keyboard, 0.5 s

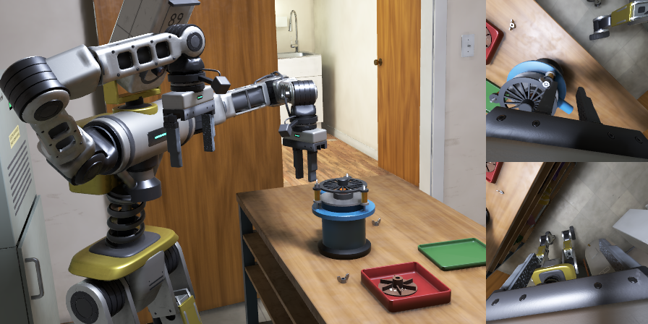R -112 273 1143, 0 100 0, -45 0 -89, 110. L 131 436 1503, 0 100 0, -63 0 77, 34. Base. Camera 1497, -2 25 97, 100 6 0

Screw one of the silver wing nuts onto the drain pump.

L> d23 s1
